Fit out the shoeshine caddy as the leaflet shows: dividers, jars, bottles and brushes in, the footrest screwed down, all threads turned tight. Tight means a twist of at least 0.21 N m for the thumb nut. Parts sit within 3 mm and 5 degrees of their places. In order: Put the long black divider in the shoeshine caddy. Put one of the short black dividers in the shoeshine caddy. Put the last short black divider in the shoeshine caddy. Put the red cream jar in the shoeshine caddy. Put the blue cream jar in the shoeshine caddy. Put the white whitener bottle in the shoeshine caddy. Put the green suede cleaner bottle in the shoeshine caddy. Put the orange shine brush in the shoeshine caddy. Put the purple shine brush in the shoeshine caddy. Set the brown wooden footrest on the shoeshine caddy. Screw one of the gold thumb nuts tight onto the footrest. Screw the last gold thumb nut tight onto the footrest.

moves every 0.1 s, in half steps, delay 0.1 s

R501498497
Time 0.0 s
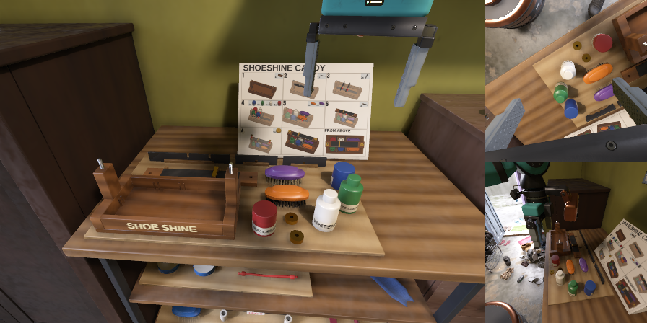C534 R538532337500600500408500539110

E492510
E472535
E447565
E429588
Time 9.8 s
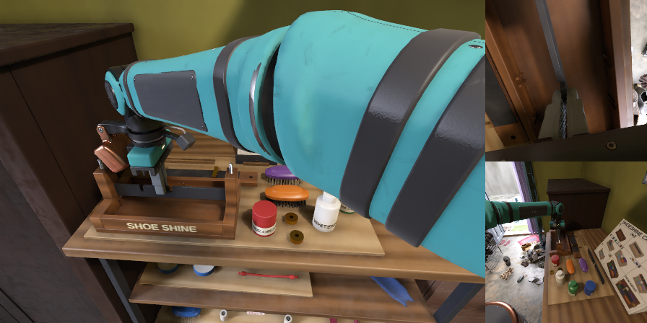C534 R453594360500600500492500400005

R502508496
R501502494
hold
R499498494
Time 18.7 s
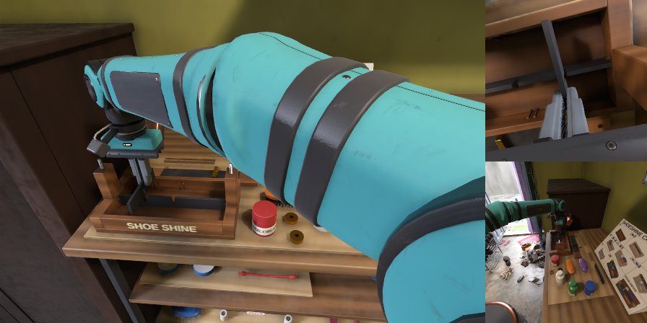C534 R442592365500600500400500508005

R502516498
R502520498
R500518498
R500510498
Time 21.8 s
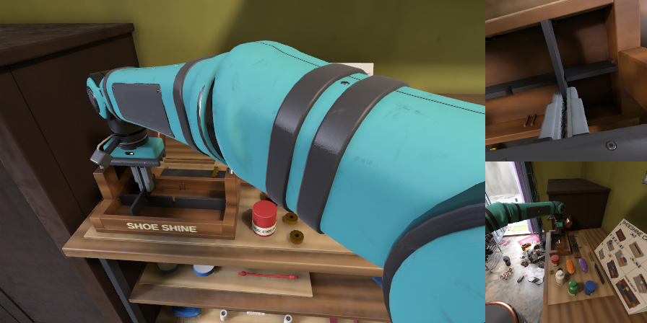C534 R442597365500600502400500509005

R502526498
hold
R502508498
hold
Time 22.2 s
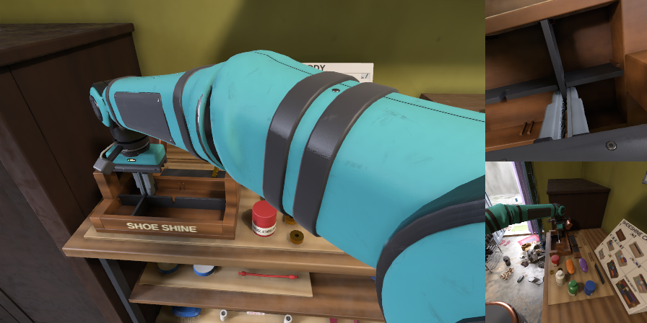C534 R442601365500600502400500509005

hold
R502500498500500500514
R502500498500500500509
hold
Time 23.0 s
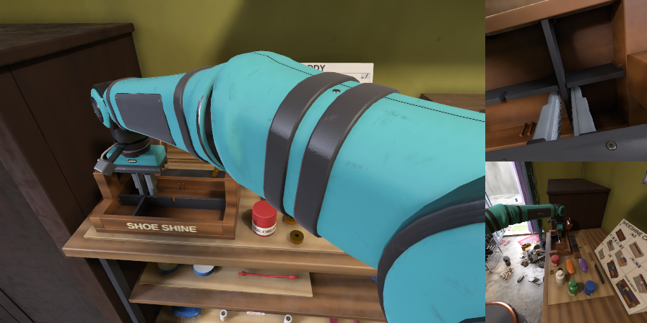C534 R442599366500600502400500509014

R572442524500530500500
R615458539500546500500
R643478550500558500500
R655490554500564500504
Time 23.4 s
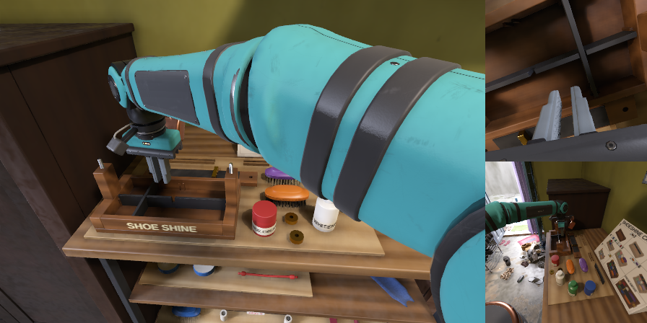C534 R457592371500600502404500530014

R660500555498566501500
R660500557500566500500
R662502557500566500500
R663502558500566500500
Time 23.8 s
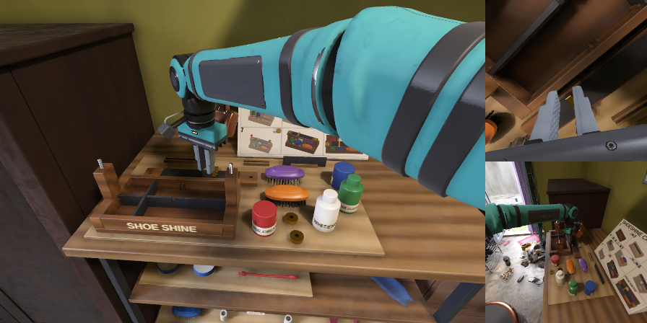C534 R483592381500600501422499563018

R663502556499566498500
R663500556499566499500
R662500557500566500500
R662502558500566500500
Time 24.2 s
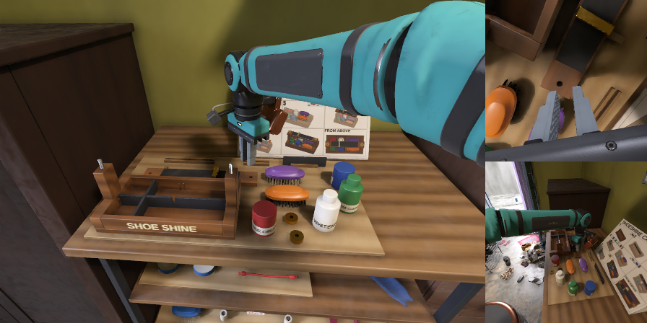C534 R509593390500600500450500587018

R662502558500568500500
R661502557500566500500
R656502556500564500500
R641500548500558498500
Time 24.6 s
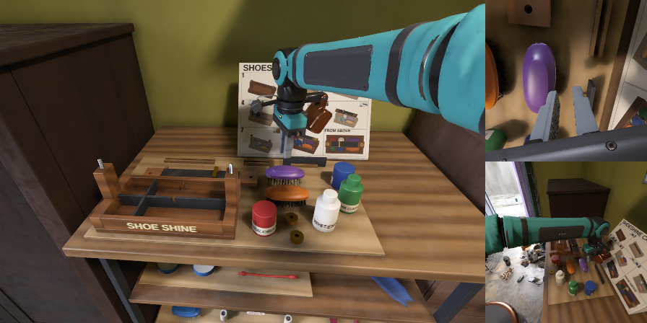C534 R535594400499600500486500599018

R614500539500546498500
R577500527500532498500
R542500514
hold
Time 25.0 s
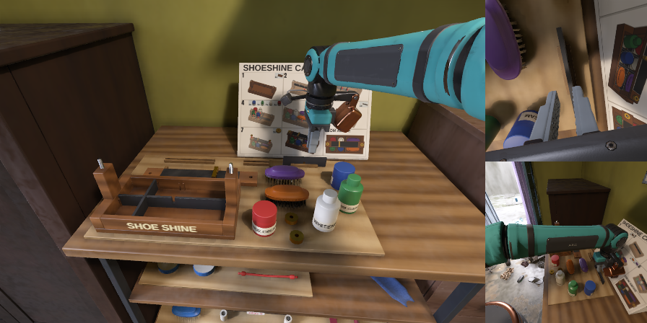C534 R549594405500600500506500600018

hold
hold
hold
R502512500
R502530500
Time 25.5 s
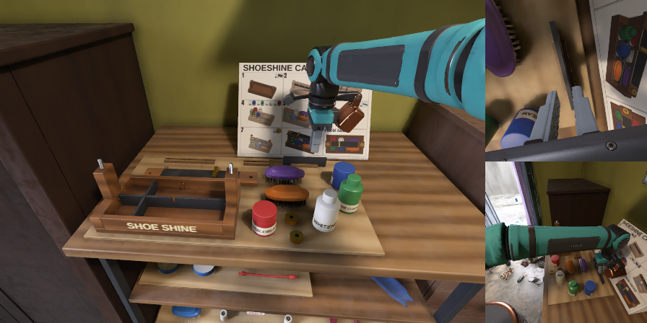C534 R551594406500600500508500600018

R502542502
R500542500
R500538498
R500532498
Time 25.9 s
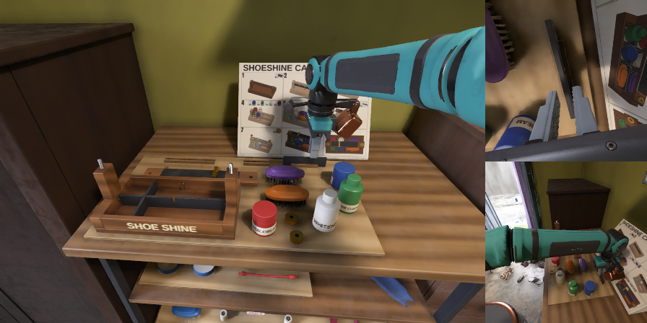C534 R551601406500600500508500600018

R502522498
R502510498
hold
R500498498502502500482
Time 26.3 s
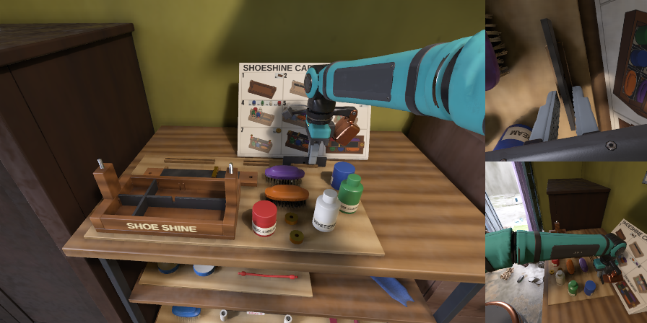C534 R551605406500600500508500600018

R500496498
hold
R502496498500500500500
hold
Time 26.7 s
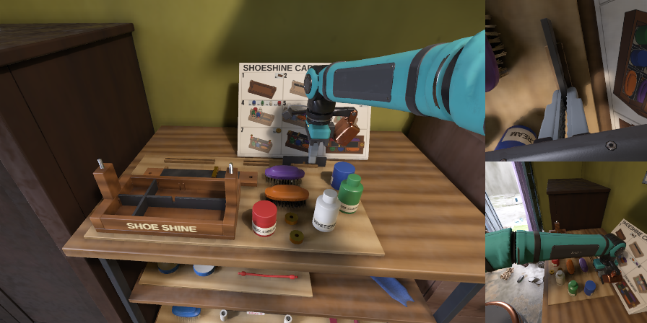C534 R551605406500600500509500600005

hold
hold
R500472498
R496444494500498500500
R475412486500488502500
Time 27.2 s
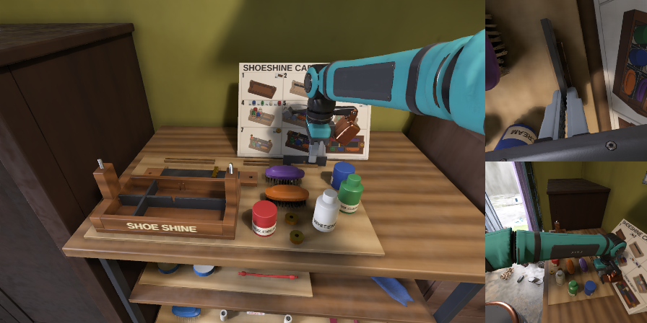C534 R551602406500600500508500600005

R450400474500474502500
R413418458500456500500
R384450443500444500500
R366476435500434500500
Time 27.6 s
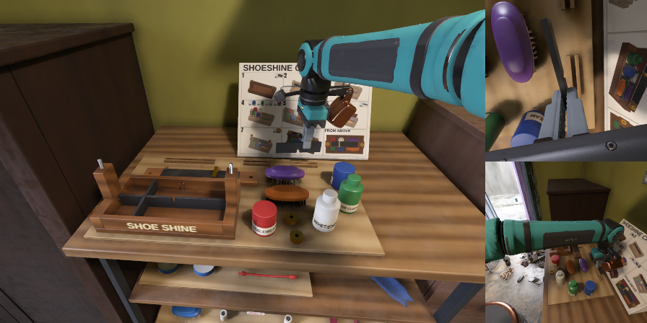C534 R539589401500600500488500599005

R359488433500430500500
R356494430500428502500
R354498431499428502500
R355498432499430502500
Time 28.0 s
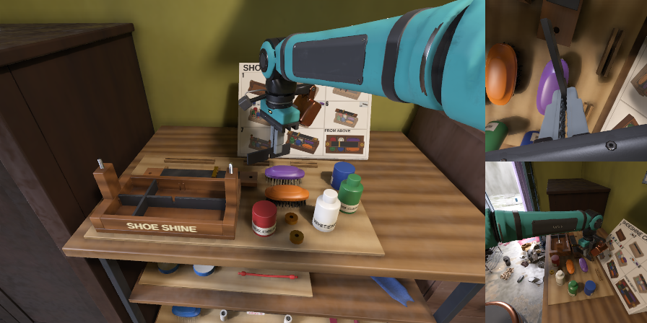C534 R516588390501600500450500587005

R355496431499430502500
R355496431499430502500
R355496429502428501500
R355498430501428501500
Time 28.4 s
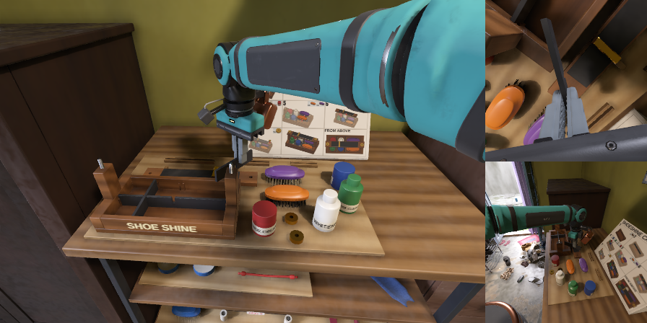C534 R495588381501600500424501564005

R357498430501428502500
R362500434498432501500
R369504438498436501500
R395512450499450503500
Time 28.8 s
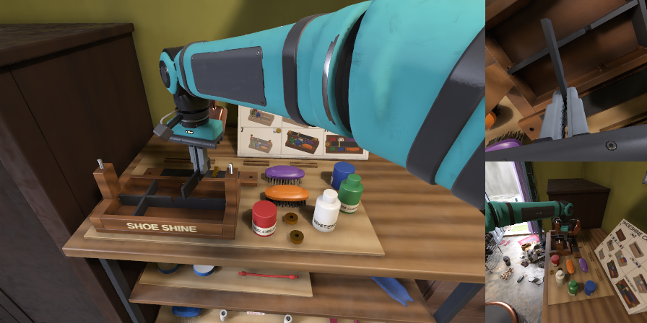C534 R469588369501600500403501525005

R425518464501464502500
R460514479500480502500
R480508488
hold
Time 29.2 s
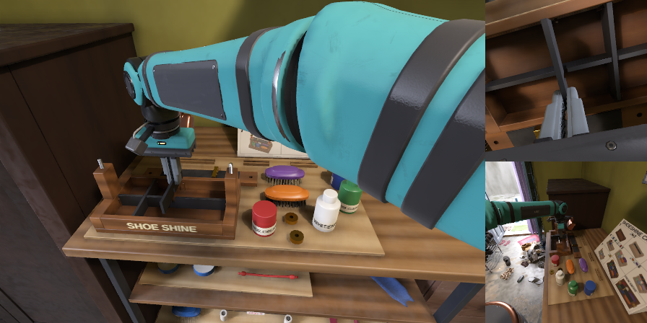C534 R459591364500600500400500509005

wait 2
R502496498
R502502498
R502514498
R502524498
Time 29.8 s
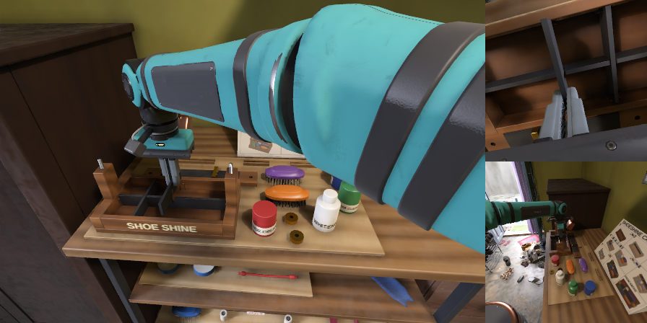C534 R459591364500600500400500509005

R502526498
R502518498
hold
hold
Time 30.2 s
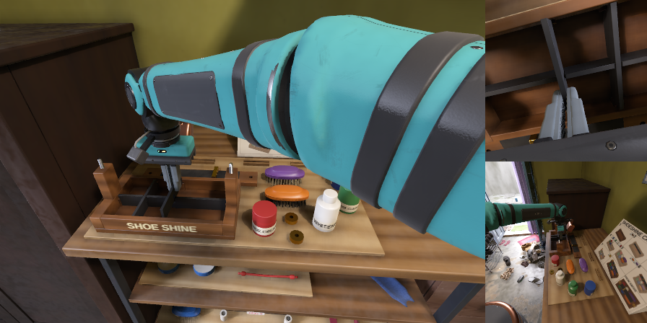C534 R459596364500600500400500509005

hold
hold
R500508498
R500518498
R500526498500498500500
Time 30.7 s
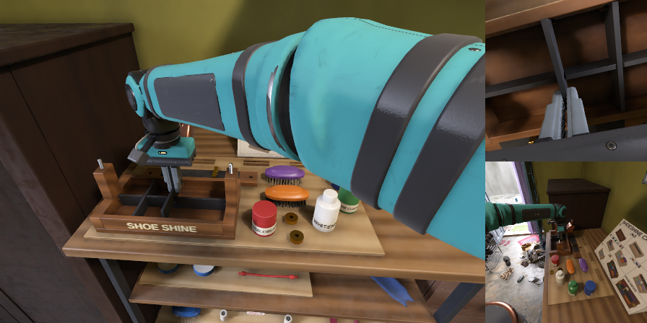C534 R459597364500600500400500509005

R502526498
R502518498
hold
hold
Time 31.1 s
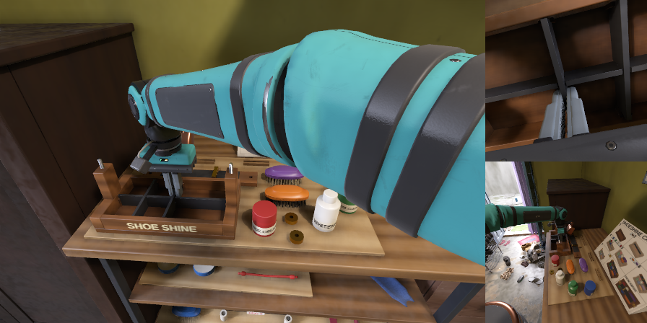C534 R459601364500600500400500508005

hold
R500500498500500500514
R500500498500500500509
hold
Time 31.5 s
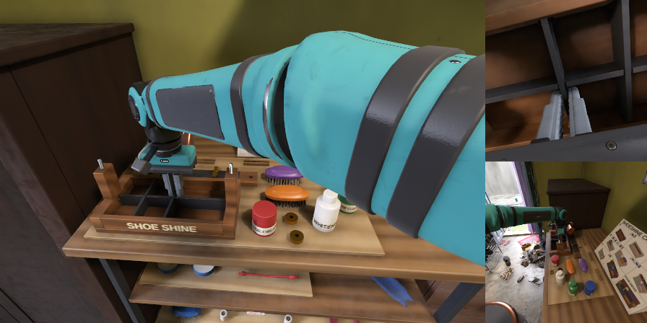C534 R459601364500600500400500508018

hold
R502482496
R502456498
R502420498
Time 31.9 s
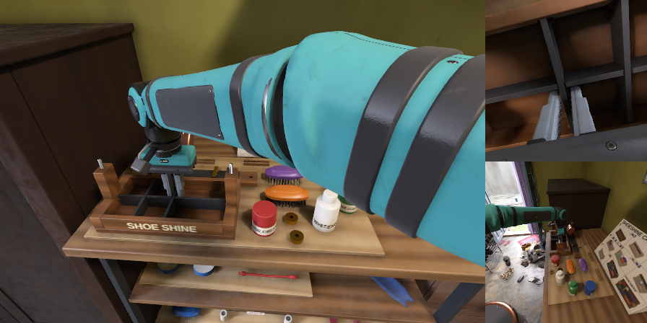C534 R459599364500600500400500508014

R502386498
R509362493500506500500
R521352490500514500500
R550366480500534500540
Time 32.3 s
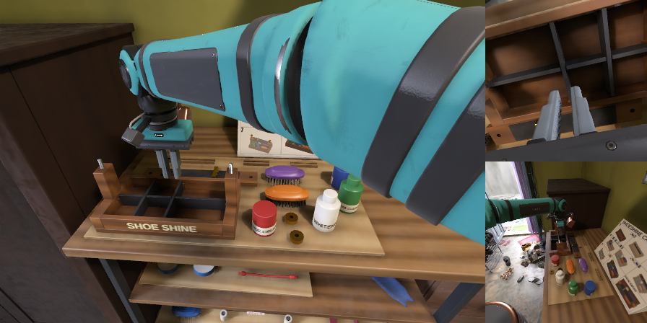C534 R459583364500600500400500510014

R589396466500556500540
R620434453500578500540
R641464445500592500526
R651484442500598500500
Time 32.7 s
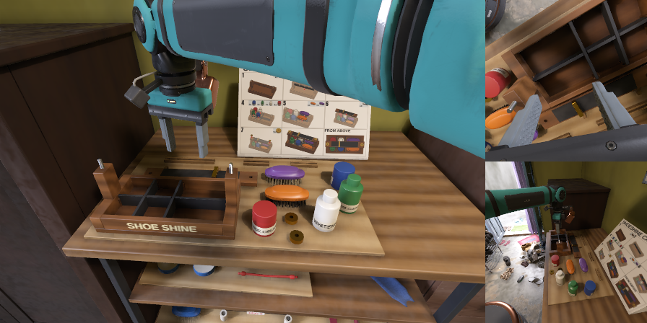C534 R477566358499600500412499547072

R652494442499600498500
R648508444499596498500
R634530448499588499500
R607558459500570500500
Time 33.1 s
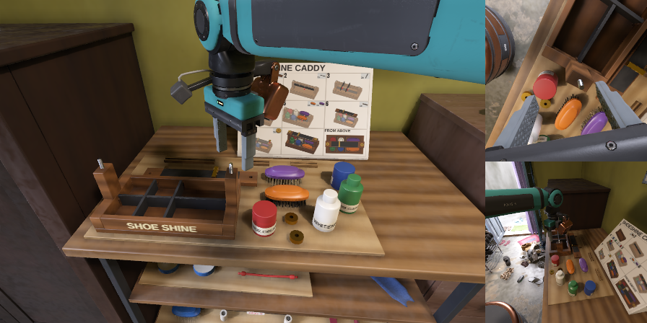C534 R500567349499600500449500586072

R576584470500548500500
R546594482501528498500
R521588489499514497500
R511566493
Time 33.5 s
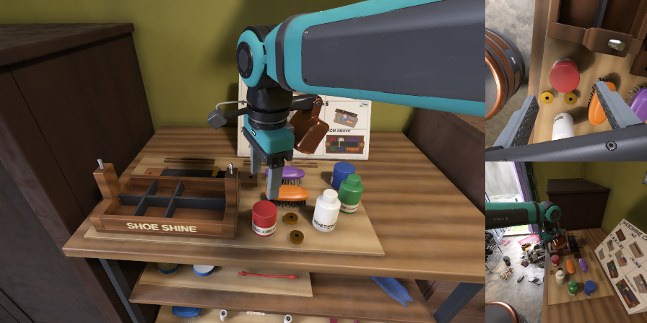C534 R510580346499600500469500595072

R506538496
R503514497
hold
hold
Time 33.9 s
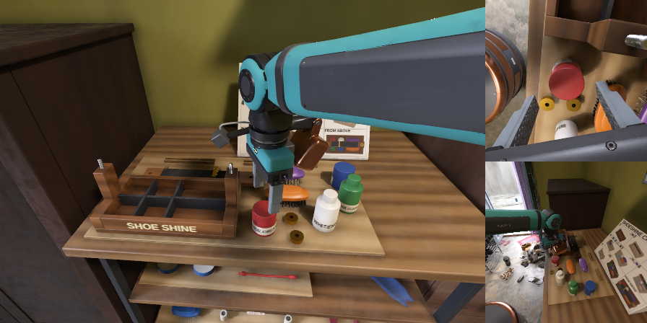C534 R511586345500600500470500595072

R501518498
R500536500502500501500
R500550500
R500548500
R501544496
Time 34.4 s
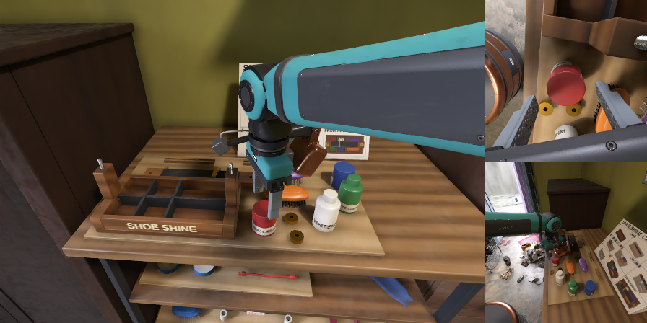C534 R510592346500600500470500595072

R501540498
R501526496
R501514498
hold
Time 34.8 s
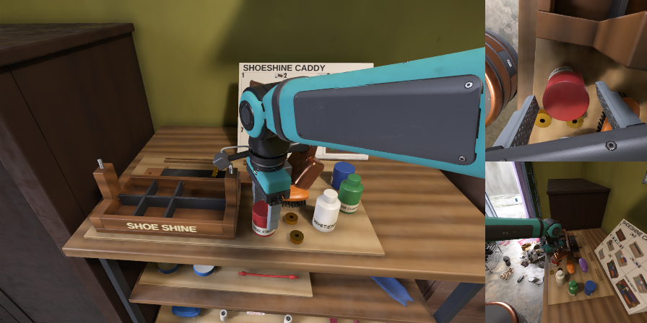C534 R510599346500600500470500595072

R501498498500500500460
R501498498500500500460
R501498498500500500460
R501498498500500500460
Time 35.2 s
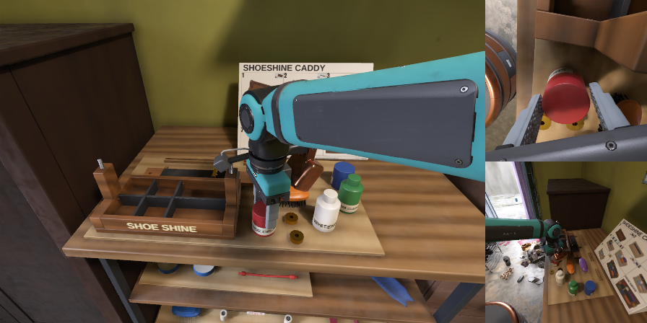C534 R510599346500600500470500595050

R503498499500500500490
R503498499500500500490
R501498498500500500490
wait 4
R501470496
R501438496
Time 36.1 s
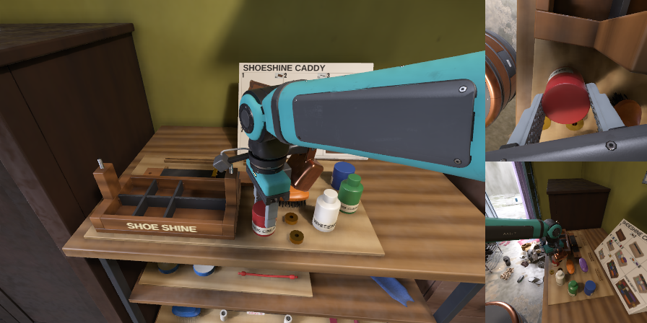C534 R510599346500600500470500595050

R503394497
R501364498
R498346499
R489342501
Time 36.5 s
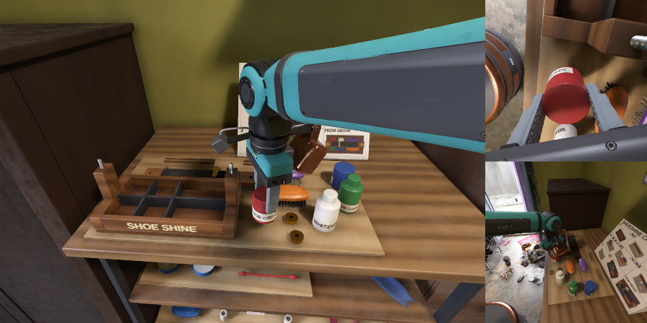C534 R510583346500600500470500595050

R463352510
R431370520500502500500
R392408531
R364446539
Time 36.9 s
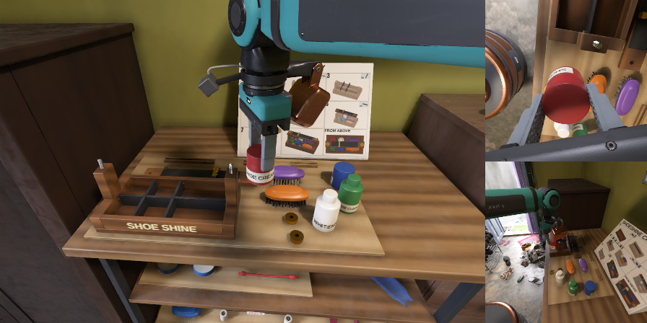C534 R504559348500600500471500596050

R348476545499502502500
R341490548
R339496548499502502500
R338498546
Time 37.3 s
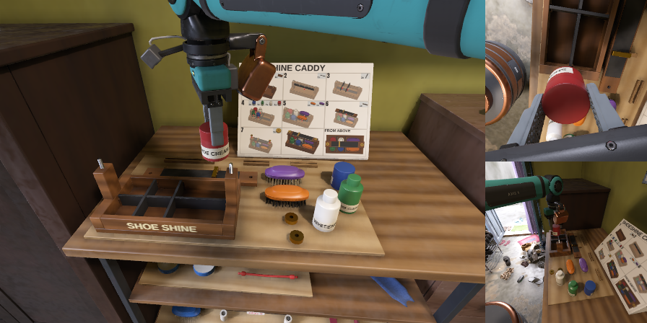C534 R479555356500600500472500596050

R338498546500502500500
R340502547
R345516545501504502500
R359536541
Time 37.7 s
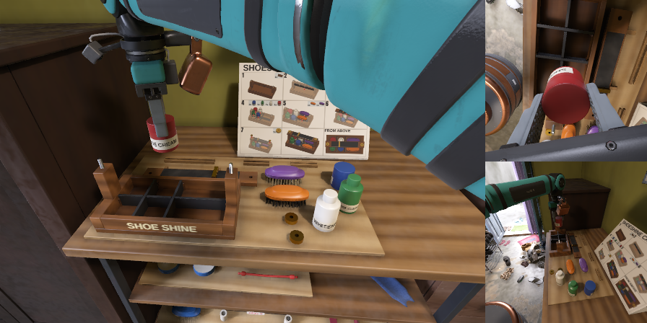C534 R456555363501600500472500596050

R389562531
R421584522
R458602511
R480608505500500500500
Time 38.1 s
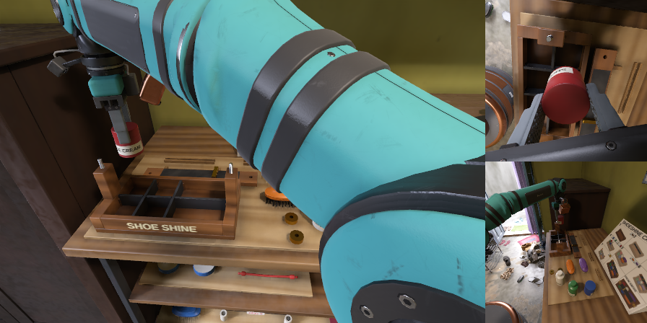C534 R435566369500600500474500596050

R494600500
R499584498
R501554496
R501526496
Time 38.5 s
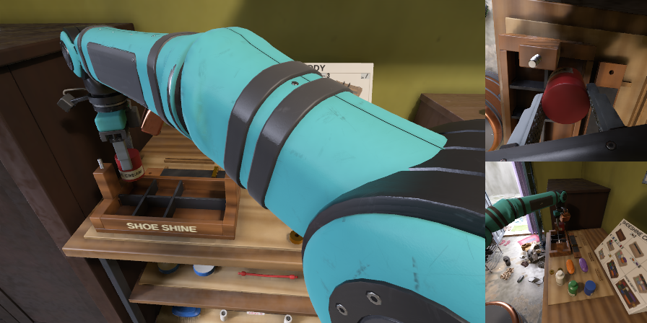C534 R434582370500600500474500596050

hold
hold
hold
hold
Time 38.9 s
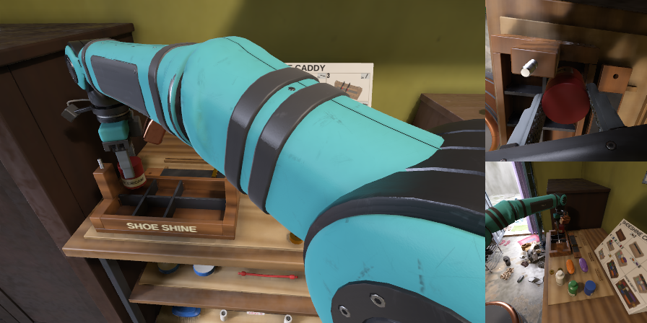C534 R434585370500600500474500596050

R502510499
R502522499
R502536499
R501540498
R501540496
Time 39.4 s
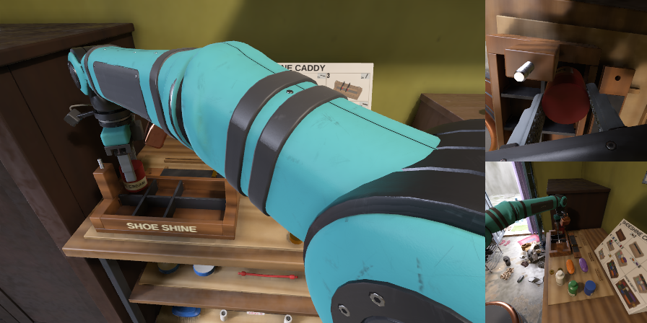C534 R434589370500600500474500596050

R501536496
R501522496
hold
R501500498
